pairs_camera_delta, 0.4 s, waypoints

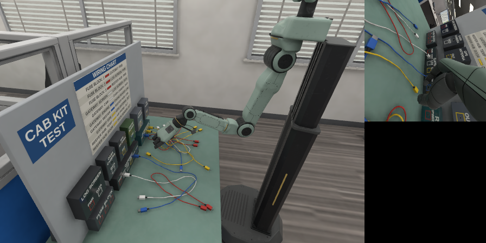R -135 136 1149, -49 54 69, -59 37 -71, 16, tips 19 31 149, 20 81 150, 8 53 89, -13 48 79. Base. Camera 816, 4 -85 -53

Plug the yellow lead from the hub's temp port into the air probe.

position x=-36 y=+10 z=+4 rotation rx=+3.2 ry=-5.4 rz=-3.1 grip=+1 thumb thumb_x=+0 thumb_y=+0 thumb_z=+0 index index_x=+0 index_y=+0 index_z=+0 middle middle_x=+0 middle_y=+0 middle_z=+0 ring ring_x=+0 ring_y=+0 ring_z=+0 | base forward=+0 left=+0 turn_left=+0.0
